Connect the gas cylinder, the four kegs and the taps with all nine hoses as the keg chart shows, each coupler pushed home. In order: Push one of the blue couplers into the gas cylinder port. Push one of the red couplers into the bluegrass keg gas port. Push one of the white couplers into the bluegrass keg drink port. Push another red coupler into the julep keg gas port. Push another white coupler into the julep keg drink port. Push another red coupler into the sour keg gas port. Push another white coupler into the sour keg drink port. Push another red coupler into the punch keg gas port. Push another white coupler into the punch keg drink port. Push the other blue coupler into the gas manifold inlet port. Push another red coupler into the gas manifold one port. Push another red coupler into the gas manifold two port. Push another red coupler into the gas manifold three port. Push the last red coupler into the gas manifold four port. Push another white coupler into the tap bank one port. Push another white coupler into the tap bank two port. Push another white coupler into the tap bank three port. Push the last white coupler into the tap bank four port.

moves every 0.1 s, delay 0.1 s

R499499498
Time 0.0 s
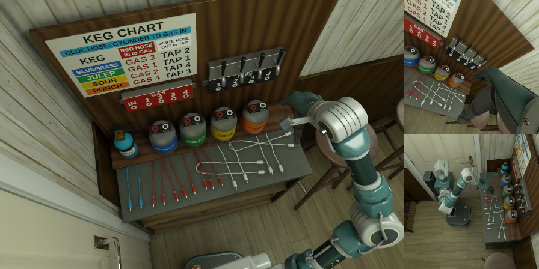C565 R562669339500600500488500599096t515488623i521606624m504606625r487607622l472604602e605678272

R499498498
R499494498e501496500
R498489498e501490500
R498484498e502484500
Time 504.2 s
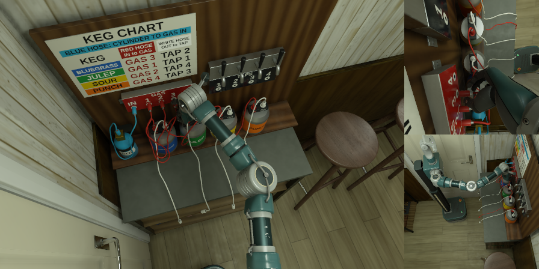C565 R476733390432555548554582482024t516527624i523567625m506565625r490540565l479539559e540702305

Rt499502500i500497500
R499500497t499501500
R499501493
R500501489
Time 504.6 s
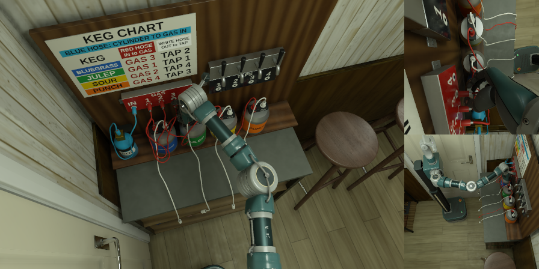C565 R476733388432555549554582481021t515529624i523564625m506565625r490540566l479539559e541703304

hold
R500500495
hold
hold
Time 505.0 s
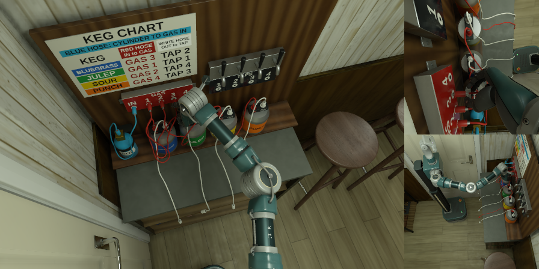C565 R476733387432555549554582481021t515529624i523564625m506565625r490540566l479539559e543704304

Rt500503500i500499500m500497500
Rt500505500i500496500m500495500
R500498498m500495500
Rt500505500i500496500m500495500
Rt500504500i500496500m500495500
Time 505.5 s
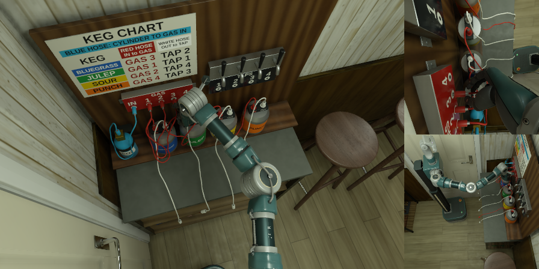C565 R476733387432555549554582481012t515533624i524560625m506559625r490540566l479539559e543704304

Rt500504500i500496500m500495500
Rt500505500i500496500m500494500
Rt499500500i500496501m500494500
Rt500500499i500496500m500493499
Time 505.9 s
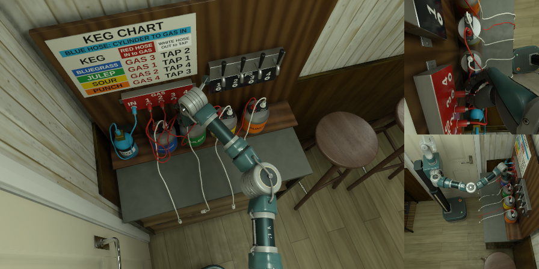C565 R476733387432555549554582482005t515536625i524556625m506556626r490540566l479539559e543704304

R499500498i500495500m500498499
Ri500493499
hold
Ri500498500m500497499
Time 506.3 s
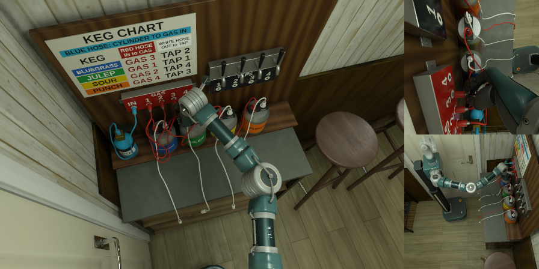C565 R476733387432555549554582481004t515534624i524550626m506555626r490540566l479539559e543704304

Rt501509498i499497499m500494498r500501499l500500499
Rr500501498l500500498
Rm499494498r500500497
Rt500509498i499497499r500500497l500500498
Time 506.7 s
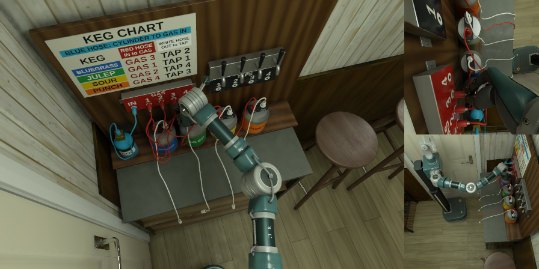C565 R476733387432555549554582482002t515535625i524550626m506553626r490540563l479539557e543704304

hold
Ri499496498r500501499
Rt501510497m500494497
Rl501500499
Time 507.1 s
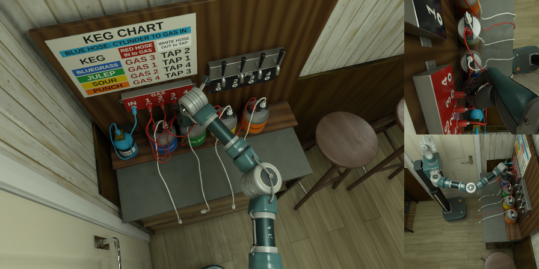C565 R476733387432555549554582482001t515535625i524549625m506553626r490541562l478539556e543704304

R500499500i499497499
R500499502
R499499505r500500499
R498499508
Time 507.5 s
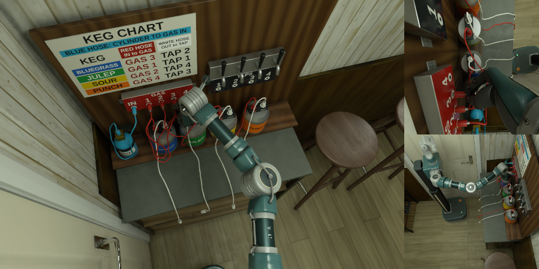C565 R477733387432556548554582481000t514535625i524548625m507552626r490541561l479539556e542703304

R497499510
R496500511
R495500512
R494500510
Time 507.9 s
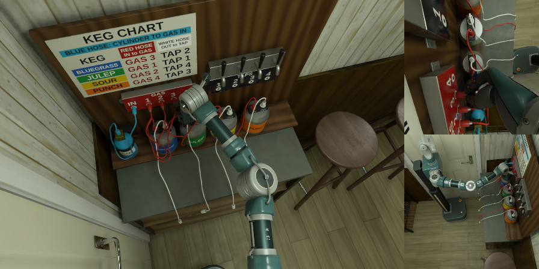C565 R477733390432556548554582481000t514536624i523548625m507552625r490541561l479539555e538702304

R493499510
R493499511
R494500509
R495501505
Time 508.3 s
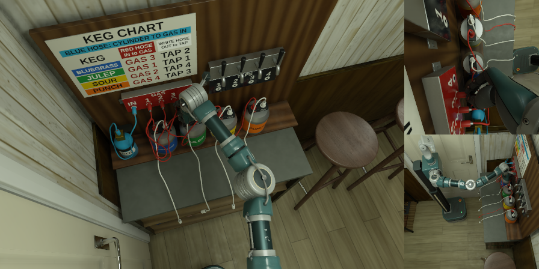C565 R477733390433556548555582481000t513537624i524548625m507553625r490541561l479539555e537701304

R496501501
R497501499
R496501499
hold
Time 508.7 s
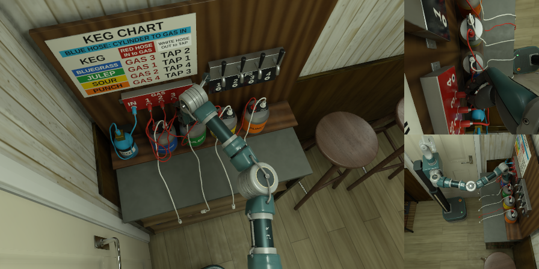C565 R477733389433556548554582481000t514536624i524548625m507553626r490541561l479539555e540702305

R496500500
hold
Rt501508498
R497500500t501503499i500503501m500499499r500500501l500500501
Rt501495500i501513502m500509500r500500502l500500502
Rt501489500i501518501m500516500
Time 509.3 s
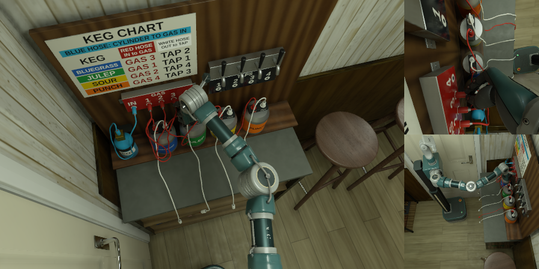C565 R476733389432555549554582482007t514534624i524554626m507558626r490541562l479539557e540703305

Rt501487500i501518500m499515499r500500502l500500502
Rt501489500i499513499r500500502l500500502
Rt500496500m500503500r500500502
Ri499502500r500500502
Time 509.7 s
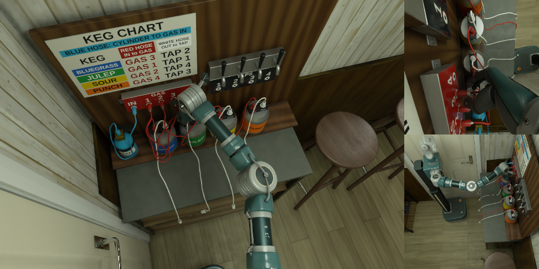C565 R476733390432555549554582482033t515522624i523570625m506570625r490541565l479539559e540702305

Rt500501500l500500501
R499500497t500501500r500499501
R500499496
R506494492
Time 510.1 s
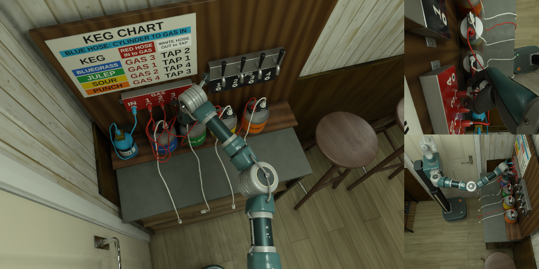C565 R476733389432555549554582481032t515523624i523570626m507570625r490540566l478539560e541703304

R513487487
R522480478
R527476470499500501500
R532478463497501501500
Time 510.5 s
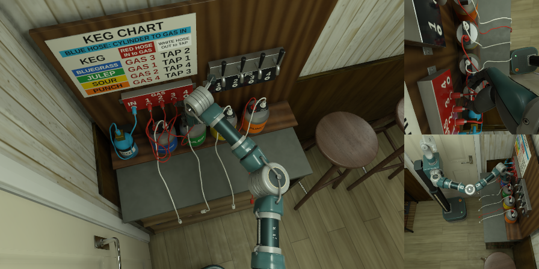C565 R484726381432555549554582481031t515524624i523570626m507570625r490540566l478539560e553702303

R534484459494501502500
R535494457490502504500
R535502456487503505500
R536507456484504506500
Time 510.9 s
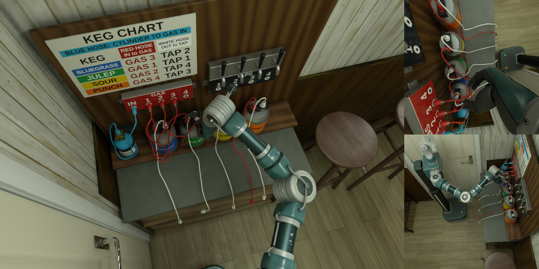C565 R498723364431557545548582470031t515524624i523570626m507570625r490540566l478539560e572704297

R536509456483504507500
R535511455482505507500
R535513455482505507500
R535513456482505507500
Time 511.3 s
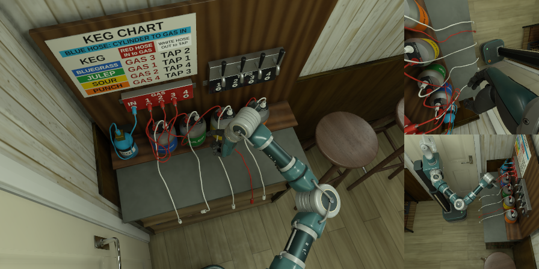C565 R514728344428559535536576446031t515524624i523570626m507570625r490540566l478539560e588707287

R535514457481505507500
R535516458481505508500
R535518459481505508500
R535520460481506507500
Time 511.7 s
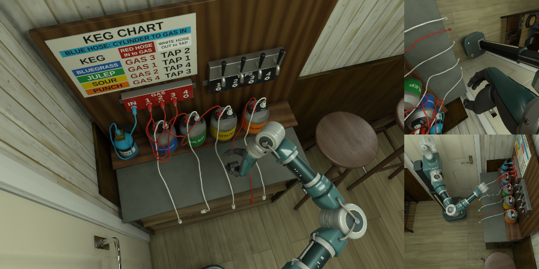C565 R527734329424559527525565428031t515524624i523570626m507570625r490540566l478539560e604707272

R534522462482507507500
R534526465482509507500
R534529468482510506500
R533532471483510506500
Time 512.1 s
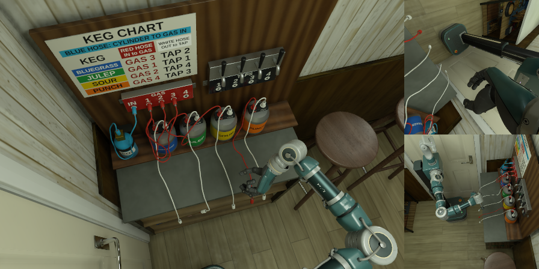C565 R541744314421557522509546412031t515524624i523570626m507570625r490540566l478539560e614700255

R532534474484511505500
R531538478485512504500
R530541482485513503500
R528544487486514503500
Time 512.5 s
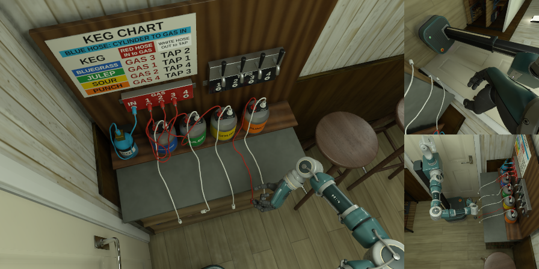C565 R553760305421557523491526404031t515524624i523570626m507570625r490540566l478539560e617694248

R526546491487515502500
R523549495487515500500
R521551498488516499500
R520552501488516499500
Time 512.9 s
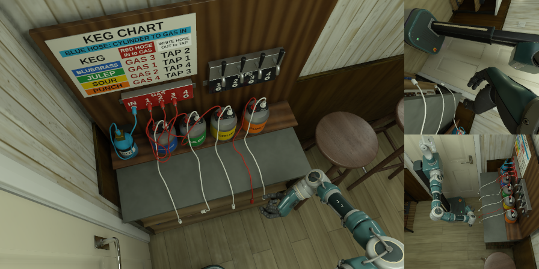C565 R565783303426560530466505406031t515524624i523570626m507570625r490540566l478539560e616698251

R518552504489516499500
R515553505489516499500
R513554506489517499500
R510554507489517498500e484539519
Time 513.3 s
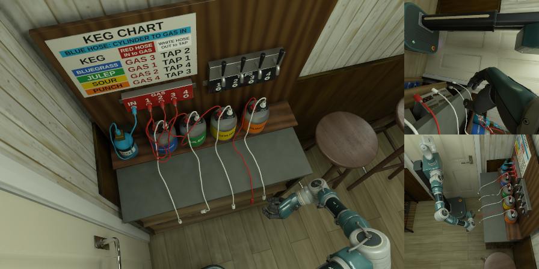C565 R571802306433565535448492415031t515524624i523570626m507570625r490540566l478539560e612711257

R506554509490516498500
R499552513491514499500
R493550512491513499500
R488540512493510499500
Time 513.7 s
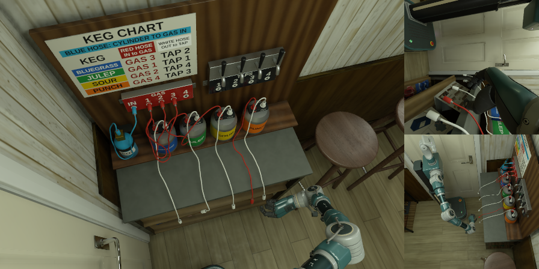C565 R572824311441571538432481429031t515524624i523570626m507570625r490540566l478539560e603729264

R487529510496507499500
R491515506499504499500
R496505501500502499500
hold
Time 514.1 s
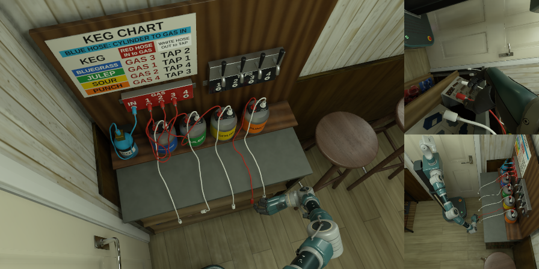C565 R569833314444573539427479435031t515524624i523570626m507570625r490540566l478539560e597737266

hold
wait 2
R499498499
hold
hold
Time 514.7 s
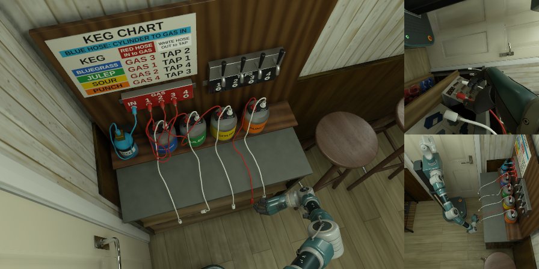C565 R569832314444573539427479435031t515524624i523570626m507570625r490540566l478539560e598737266

R499499499
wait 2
R494505502499500500500
R489511505498500500500
R486515507498500500500
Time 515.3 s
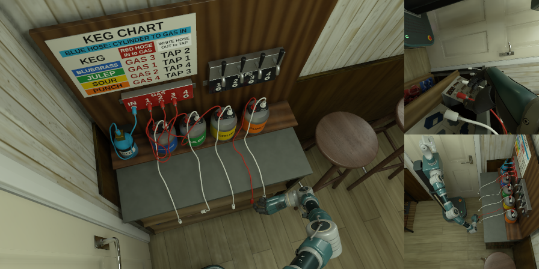C565 R567835315444574538427478435031t515524624i523570626m507570625r490540566l478539560e594740267

R487515507
R488514505499500499500
R490511504
R494505502
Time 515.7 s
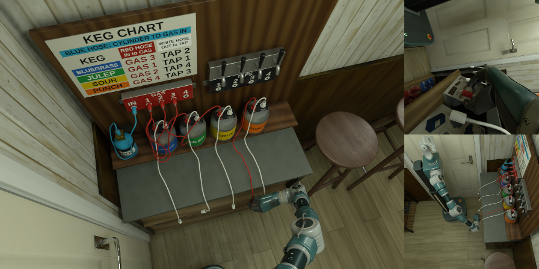C565 R563841318444574537427477435031t515524624i523570626m507570625r490540566l478539560e585748270

hold
hold
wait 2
R499499498t500503500i500497500m500497500
R499499497t500505500i500495500m500495500
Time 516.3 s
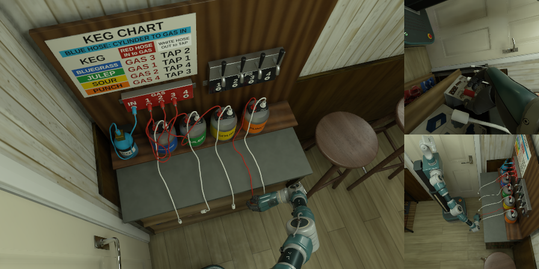C565 R562841319445575537427478435031t515524624i523570626m507570625r490540566l478539560e584749270

Ri500494500m500494500
Rt500504500i500494500m500494500
Rt500504500i500494500m500494500
Rt500504500i500494500m500494500
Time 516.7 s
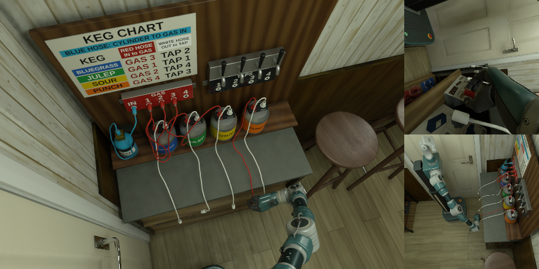C565 R562842318445575537427478435019t515529624i523563626m507563626r490540566l478539560e584749270

Rt500504500i500494500m500494500
Rt500502500i500494500m500494500
Ri500498499m500499499
Rt500508498i499497498m499498498r500500499l500500499
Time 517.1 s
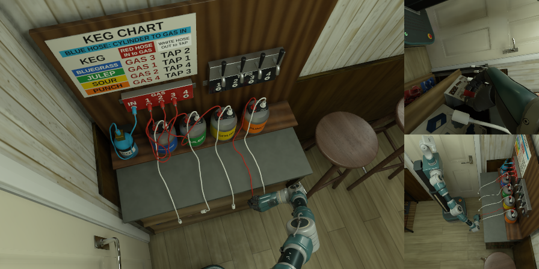C565 R562842318445575537427478435013t515530625i524557626m507557626r490540566l478539560e584749270

Rt501514496i499496498m499496497r500500497l501500497
Rt501515495i499494498m499494497
Rr500500497
Ri499492497m500493497r500500497l501500498
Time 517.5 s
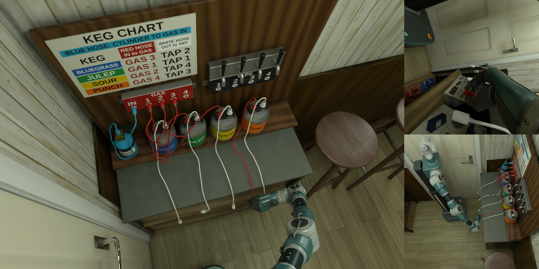C565 R562842318445575537427478435011t515533624i524558626m506558625r490540563l479539557e584749270

Rr500500497l500500498
Rr500500497l500500498
Rr500500497l500500498
hold
